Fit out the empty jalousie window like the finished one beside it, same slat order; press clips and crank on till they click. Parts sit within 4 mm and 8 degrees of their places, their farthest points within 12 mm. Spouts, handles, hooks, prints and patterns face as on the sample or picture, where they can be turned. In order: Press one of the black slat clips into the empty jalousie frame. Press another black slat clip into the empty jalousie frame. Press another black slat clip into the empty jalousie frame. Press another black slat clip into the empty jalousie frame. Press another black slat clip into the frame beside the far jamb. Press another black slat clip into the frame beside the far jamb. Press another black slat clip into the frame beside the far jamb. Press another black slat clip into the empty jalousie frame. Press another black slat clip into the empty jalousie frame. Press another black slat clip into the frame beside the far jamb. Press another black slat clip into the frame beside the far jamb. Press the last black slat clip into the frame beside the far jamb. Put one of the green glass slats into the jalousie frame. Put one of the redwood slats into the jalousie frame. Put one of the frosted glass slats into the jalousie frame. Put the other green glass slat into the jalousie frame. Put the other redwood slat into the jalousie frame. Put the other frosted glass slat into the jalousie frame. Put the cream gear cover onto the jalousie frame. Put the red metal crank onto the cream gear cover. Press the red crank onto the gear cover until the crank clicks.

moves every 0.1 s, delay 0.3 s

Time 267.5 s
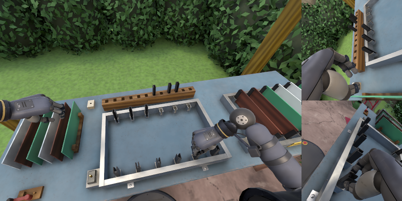C550 R548641299495600492402494482002t516535624i516559625m506545563r490543556l478542551e612611245 L409605319496596529418514445017t515469624i524437625m506437626r490460566l479461560e360552222

hold
R500497500
Re498501500
hold
hold
R500499500t502523491i504477490
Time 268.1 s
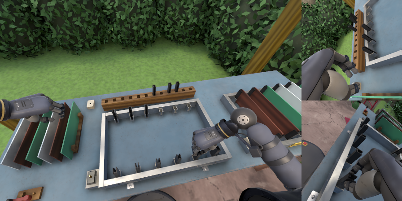C550 R548640298495599491402494483002t515535624i516559625m506545563r490543556l479542551e612611244 L409605319496596529418514445017t515469624i524437625m506437626r490460566l479461560e359552221

R500500500t500508498i501492498
Rt500499500i499501500
R500498499t499498500i498502500
R500491500t500497499i499503499
R500481501t500497499i500503499
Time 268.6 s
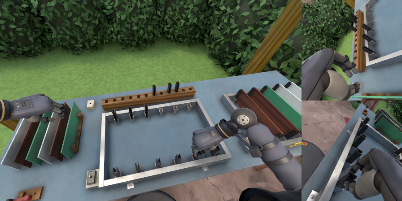C550 R548641298495599491402493483002t516535624i518559625m506545563r490543556l479542551e611611243 L409605319496596529418514445017t515469624i524437625m506437626r490460566l479461560e359552221

R497474506501499500500t500497500
R493471513502499500500m500500502r500498502l500499501
R487478527503500500500m500499506r500499504l500498505e491504537
R481487540503500501500m500497506l500498504e482508544
R477493546504500501500m500499505r500499507l501498506e477507546
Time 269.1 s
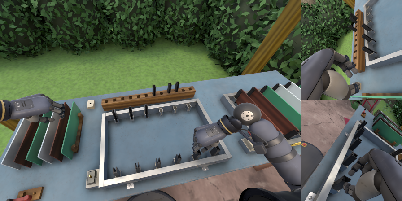C550 R548633299495600492402494482009t515530623i516564625m506545563r490543556l479542551e612610248 L409605319496596529418514445017t515469624i524437625m506437626r490460566l479461560e359552222

R477496546505500501500r500499505e476505543
R477497546505500501500m500500502r500499505l500500504e475503539
R477497546506500501500m500500502l500500502e474500537
R477497546506500501500m500500502e473498535
R478497546506500501500m500500502
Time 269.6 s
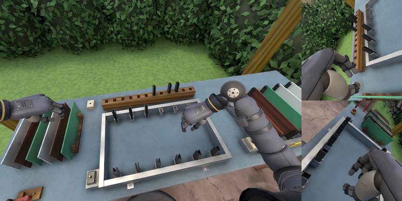C550 R537625320494600498402494481010t515529624i516565625m507544569r490540564l479539557e603612270 L409605319496596529418514445017t515469624i524437625m506437626r490460566l479461560e360552221

R478497546506500501500m500500502
R477497546506500501500m500500502
R477497546506500501500m500500502
R478497546506500501500
R478497546506501501500
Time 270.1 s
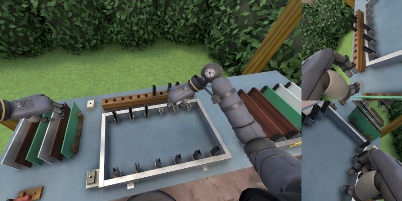C550 R525624346493599508402494480010t515529624i516565625m507543572r490540566l479539559e588611291 L409605319496596529418514445017t515469624i524437625m506437626r490460566l479461560e360552221

R477498546506500501500
R477499546506500502500
R478501544505500501500
R482509537504500501500
R487518527504500501500
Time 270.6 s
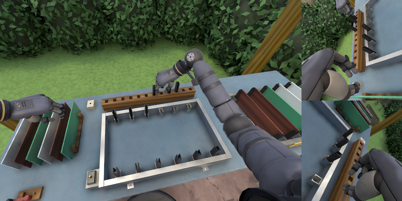C550 R512622372491598518402495480010t515529624i516565625m507543574r490540566l479539559e573602307 L409605319496596529418514445017t515469624i524437625m506437626r490460566l479461560e360552221

R494522514
R499521504
R501519499
R501516499
R500509500
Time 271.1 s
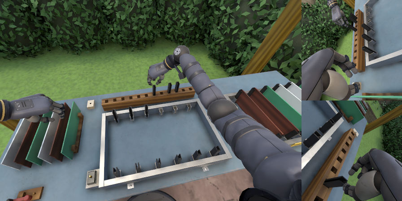C550 R504628390490597523402495479010t515529624i516565625m507543574r490540566l479539559e559593315 L409605319496596529418514445017t515469624i524437625m506437626r490460566l479461560e360552221

hold
hold
hold
hold
Rt500503500i500498500
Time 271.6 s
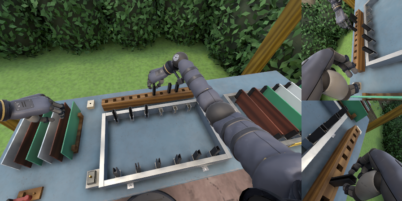C550 R503634390490597524402495479010t515529624i516565625m507543574r490540566l479539559e559595314 L409605319496596529418514445017t515469624i524437625m506437626r490460566l479461560e360552221

Rt500504500
Rt500504500i500497500
Rt500504500
Rt500503500i500497500
Rt500501500
Rt500502499
Rt501507498i501494498m500500498r500500498l500501498
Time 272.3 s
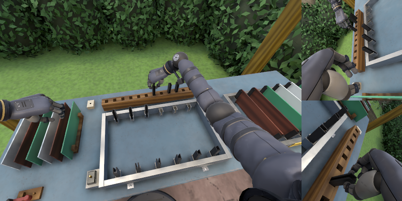C550 R503634390490597524402495479005t515533624i516562625m507543574r490540566l479539559e559595314 L409605319496596529418514445017t515469624i524437625m506437626r490460566l479461560e360552221

R500499500t501511497i501491497m500500497r500500497l501500497
R500492500m500500497
R500483500i501491497m500500497r500500497l501501498
R501476499t501510497i502490497m500500497r500500497l501500498
R502474496m500500497l500500498
R506481483m500500497r500500497l500500498
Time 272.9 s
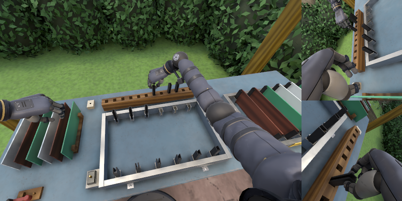C550 R503633390490597524402495479002t515535624i516561625m507543571r490540563l479539557e559595314 L409605319496596529418514445017t515469624i524437625m506437626r490460566l479461560e360552221

R511492469
R515501460m500500497r500501497l500501498
R516505457
R515508460m500500497l500501498
R512510466m500501498r499501498
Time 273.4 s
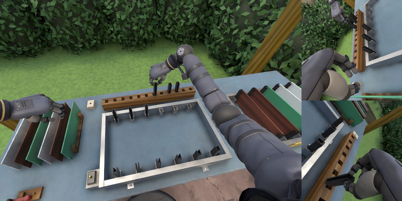C550 R506623383490596524402495479002t515535624i516561625m507543567r490540559l479540554e566598311 L409605319497596529418514445017t515469624i524437625m506437626r490460566l479461560e360552221

R507512478
R504511490
R502507497m500501499r500502499l500501499
hold
hold
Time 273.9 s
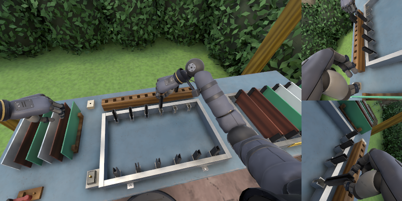C550 R513627364490596525402495479003t515535624i516561625m507544563r490541557l478541551e578609298 L409605319496596529418514445017t515469624i524437625m506437626r490460566l479461560e359552222

hold
R501501500499501500500
R501502501498502500500
R501502502
R500502501
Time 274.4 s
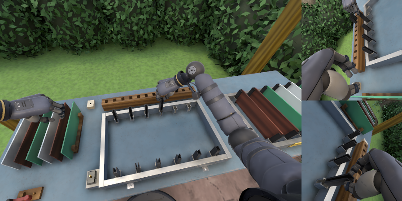C550 R513629363490597524402495479003t515535624i516561625m507545563r490543556l478542551e579610297 L409605319496596529418514445017t515469624i524437625m506437626r490460566l479461560e360552221

R500503500
R500505499
R500505500
R500505500
hold
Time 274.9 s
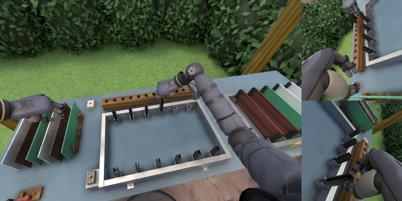C550 R514631363490597523402494481003t515535624i516561625m507545563r490543556l478542551e579610297 L409605319496596529418514445017t515469624i524437625m506437626r490460566l479461560e360552221

hold
R500500500
hold
R501501500
R501506500
R500511500
R500512499
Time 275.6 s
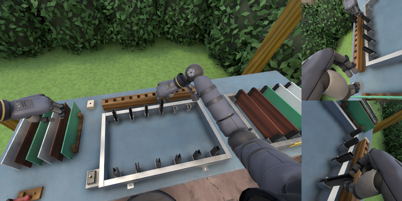C550 R514632363490597523402494481003t515535624i516561625m507545563r490543556l478542551e579611296 L409605319496596529418514445017t515469624i524437625m506437626r490460566l479461560e360552221

R500511499
R500507500
hold
hold
hold
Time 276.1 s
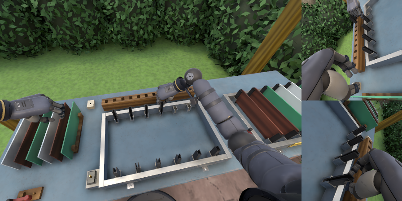C550 R514638363490597522402494481003t515535624i516561625m507545563r490543556l478542551e579612295 L409605319496596529418514445017t515469624i524437625m506437626r490460566l479461560e360552221

R500502500t502518494i502483494m500500501r500500501l500500501
R500505500t503527488i504474488
R500507500t504529487i505473487
R500510499i505472487
R500515499m500500499r500500499
R500517500499500499500l501500499
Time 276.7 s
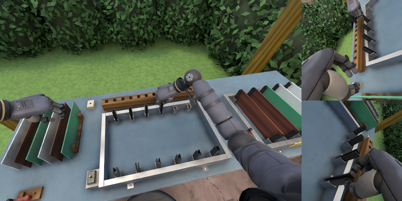C550 R514639363490597523402494481001t515536624i516560625m507545563r490543557l478542551e578613294 L409605319496596529418514445017t515469624i524437625m506437626r490460566l479461560e360552222

R500518500
hold
hold
R500506500
R500496500
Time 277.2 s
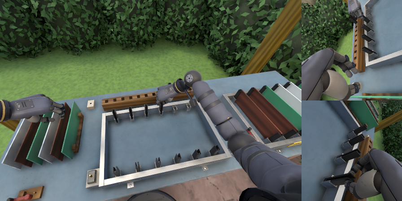C549 R514640364489596524402494481001t515537623i516560625m507545562r490543556l478542551e578613295 L409605320496595529418514445017t515469624i524437625m506437626r490460566l479461560e359553223

R500495500
hold
R500496499t502529487
hold
Rt502522491i503479491
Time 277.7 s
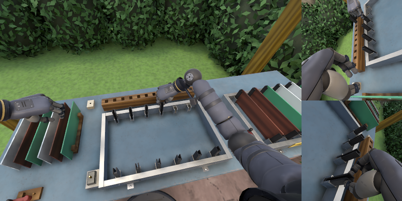C550 R514638362491597522402495481002t516536624i517560625m507545562r490543556l478542551e579612294 L409605319496596529418514445017t515469624i524437625m506437626r490460566l479461560e360552221

R500499500t501508498i501492498
R500500499t500499500i500501500
R500500499t500498500i500502500
R500499500t500497500i500503500
R500492500
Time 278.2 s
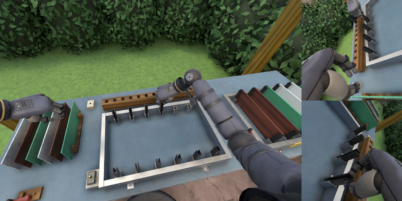C550 R514639363490597522402495481002t516536624i517560625m507545562r490543556l478542551e578612294 L409605319496596529418514445017t515469624i524437625m506437626r490460566l479461560e360552221

R501482501i500502500
R504475507t500497500i499500500m500499502r500499502l500499501
R507473516i499500500m500499507r500498504l500498503
R513481530501500500500i499500500m499499508l501498506
R518489542m499500507r500499506l500500504
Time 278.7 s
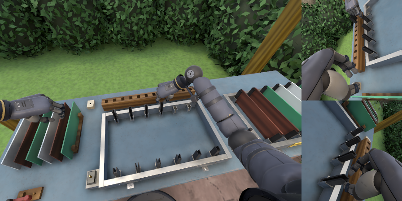C550 R514633364490597523402495481008t516532624i517564625m507545562r490543556l478542551e579611296 L409605319496596529418514445017t515469624i524437625m506437626r490460566l479461560e360552221

R520493547501499500500m499500505l500499502
R520494546t499499500m500499503r500500504l500500502
R517501539m500500502
R513509530501500500500m500500502r500500502
R507516516l500500502
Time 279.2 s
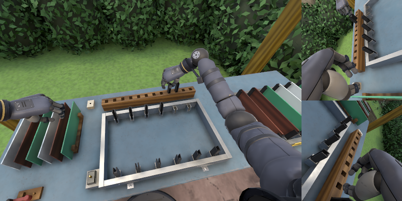C550 R523625384490597523402495480010t516529624i516564625m506544572r490541563l478540556e575600308 L409605319496596529418514445017t515469624i524437625m506437626r490460566l479461560e359552221

R502518505r500500502
R500518500
R500515500501500500500
R500508500l501499501
R500502500
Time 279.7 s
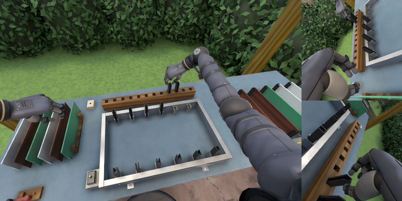C550 R527630394490597524402494480010t515529624i516564625m506543574r490541566l478540559e569590315 L409605319496596529418514445017t515469624i524437625m506437626r490460566l479461560e360552221

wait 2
Rt500505500i500496500
hold
Ri500495500
Rt500504500i500495500
Rt500501500i500498500
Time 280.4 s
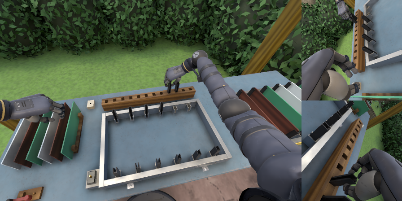C550 R527634395490596525402495480009t515529624i516564625m506543574r490541567l479539560e569592315 L409605319496596529418514445017t515469624i524437625m506437626r490460566l479461560e360552221

Rt501506498i501495498m500500499r500500498l500500499
Rt501510496i501491496m500500497r500500497l500500497
Rt502512496i502490496l501500497
R500496500t501511497i502490497m500500497r500500497
R500488499m500500497r500500497l501501497
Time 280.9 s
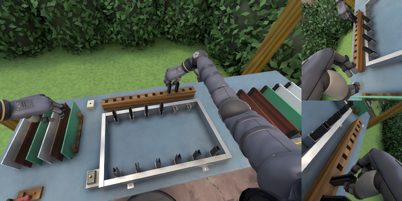C550 R527634395490596525402495480004t515533625i516560626m506543574r490541566l479539560e569592315 L409605319496596529418514445017t515469624i524437625m506437626r490460566l479461560e360552221

R500479499m500500497
R500474499m500500497r500500497l500500498
R503477491i501489496m500500497r499500497l500500498
R507486476
R510496463m500500497r500501497l500501498
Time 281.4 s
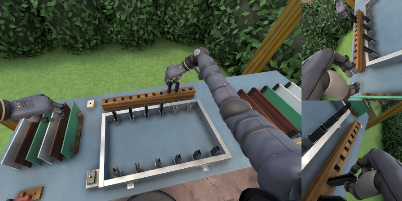C550 R527629394490596525402495480003t515534624i516560625m506544570r491541561l480540555e570591315 L409605319496596529418514445017t515469624i524437625m506437626r490460566l479461560e360552221

R512503457
R512507457m500500497r500501498
R510509461r499501499l500501499
R507511472
R504512484m500501498r500501499
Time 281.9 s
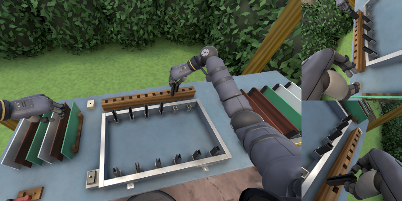C550 R531623380490596525402495480003t515534624i516559625m506544566r490541558l479540552e581600305 L409605319496596529418514445017t515469624i524437625m506437626r490460566l479461560e359552221

R502509493
hold
hold
hold
hold
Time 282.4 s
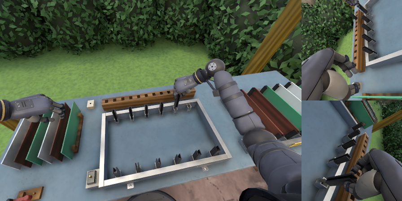C550 R535629367490596525402495480003t515534624i516559625m506545563r490542556l478541551e589607294 L409605319496596529418514445017t515469624i524437625m506437626r490460566l479461560e360552221

R499503501500501499500
R499506501
R499507500501501500500
R500507500
R500507500
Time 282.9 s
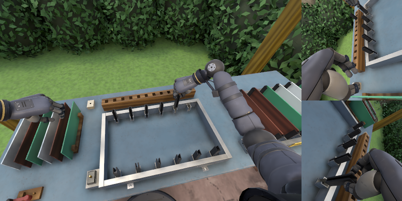C550 R534630367491596525402495481003t515534624i516559625m506545562r490542556l478541551e589607294 L409605319496596529418514445017t515469624i524437625m506437626r490460566l479461560e360552221

R500509500
R500512500
R500515500
R500514500
R500511500
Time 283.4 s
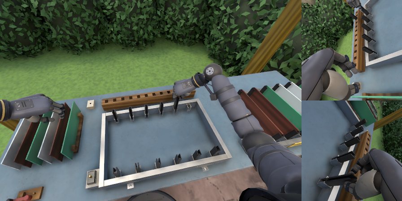C550 R534634367491596526402495481003t515534624i516559625m506545562r490542556l478541551e589609293 L409605319496596529418514445017t515469624i524437625m506437626r490460566l479461560e360552221

R500506499
hold
hold
hold
R500502500t502519493i503483493m500500501
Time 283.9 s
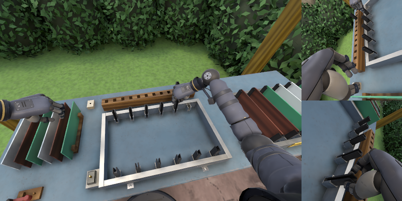C550 R534640367491596526402495481003t515534624i516559625m506545562r490542556l478541551e588610291 L409605319496596529418514445017t515469624i524437625m506437626r490460566l479461560e360552221

R500505500t503528488i505474488
R500507500t504529487i506473487
R500511500t504529487i505472487
R500515500
R500518500r500501499l500501500
R500518500
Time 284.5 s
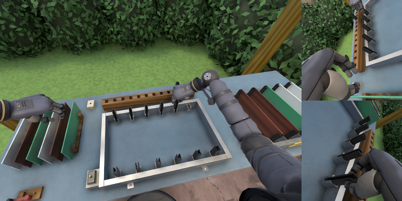C550 R534641367490596526402495481002t514535624i516559625m506545563r490542556l478541551e588611291 L409605319496596529418514445017t515469624i524437625m506437626r490460566l479461560e360552222

R500517500
R500510500
R500504500
R500500500
R500497500
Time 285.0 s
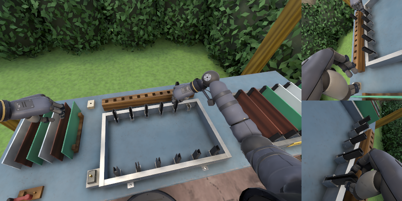C549 R534641368490596527402495481002t514536623i516559625m506545563r490543556l478542551e588611292 L409605319496596529418514445017t515469624i524437625m506437626r490460566l479461560e360553223

hold
hold
R499499499t502522491i503478490
R499500500t501508498i501492498
R500501500t500499500i500501500
R500499499t500498500i500502500
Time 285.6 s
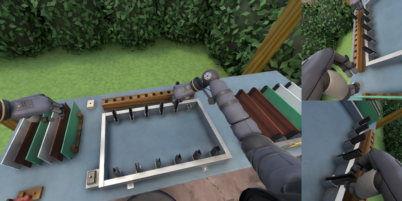C550 R534641367491596526402495481002t515535624i517559625m506545563r490543556l478542551e588610291 L409605319496596529418514445017t515469624i524437625m506437626r490460566l479461560e360552221

R500492499t500497500i500503500
R500483501t500497500i500503500
R501475506
R503473513i499502500m500499503r500499502l500499501
R505479528t500499500m500499506r500496503l501498505
R506485541499499500500i499501500m500500506r500499505l500499503
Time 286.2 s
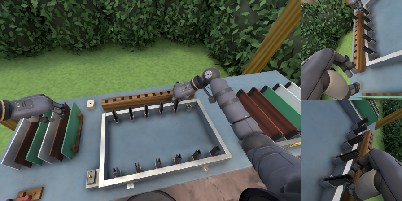C550 R534637367490596526402495481008t515531624i517562625m506545563r490543556l478542551e588609292 L409605319496596529418514445017t515469624i524437625m506437626r490460566l479461560e360552221

R507489547m500498505r500499504l501498505
R507491547i499500500m500499504r499501505l500499504
R506499538m500499504r500499505
R504507527500499500500l500500502
R502514515r500500502l501500501
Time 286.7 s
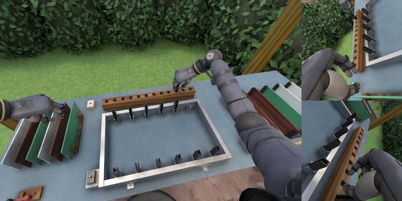C550 R537626384490596524402495480010t515529624i516565626m506544570r490541560l478540555e582597307 L409605319496596529418514445017t515469624i524437625m506437626r490460566l479461560e360552221

R501517505m500501501r500500501l501500501
R501517500
R501514499
R501508500
R500503500
